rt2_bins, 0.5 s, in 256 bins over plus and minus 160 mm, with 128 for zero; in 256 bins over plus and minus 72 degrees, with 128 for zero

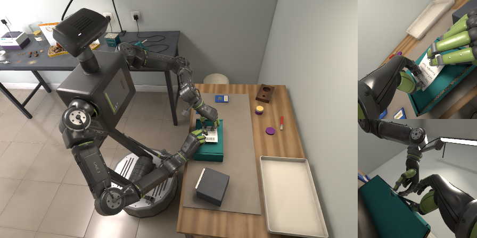R 484 5 910, 61 69 -39, 7 44 89, 28, tips 16 22 124, 24 65 126, 7 66 125, -10 42 64, -22 39 57. L 493 85 889, 1 -1 -100, -99 10 -1, 21, tips 14 -28 124, 23 -64 125, 6 -65 125, -10 -40 66, -22 -39 60. Base. Camera 607 -579 1764, -24 60 -76, 96 27 -9

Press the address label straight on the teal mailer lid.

0 130 119 128 128 128 128 194 128 132 128 128 128 128 128 128 128 128 127 129 128 128 130 128 128 128 128 128 128 192 128 128 128 129 127 128 128 127 129 128 128 128 128 128 128 128 128 128
